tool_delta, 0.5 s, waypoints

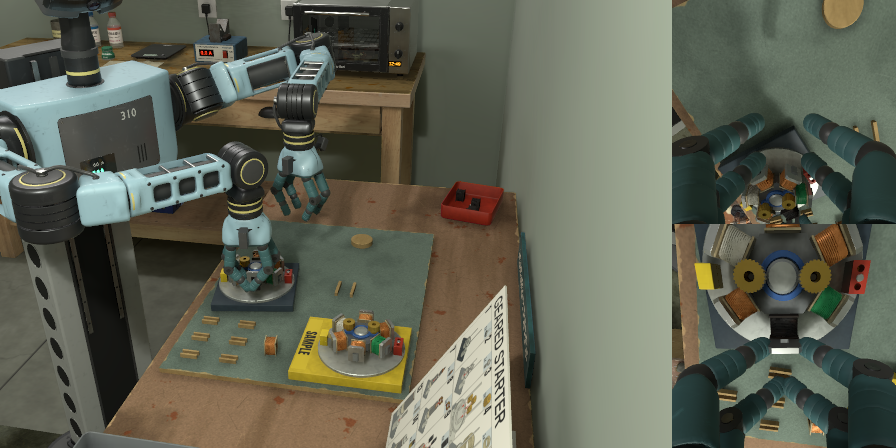R -159 654 1045, 0 100 0, 100 0 -1, 18, tips 19 -16 130, 19 18 131, -19 5 130, -19 -4 131. L -75 604 1229, 0 100 0, 84 0 -54, 30, tips 18 23 131, 19 -23 131, -19 -23 131, -19 23 131. Base. Camera 733, 0 46 89, 100 1 0

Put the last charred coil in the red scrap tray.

R432479457500500515485t500530483i500456468m500462465r500540462 L494500501500500498499t500500500i500501500m500500500r500499500 B500500500
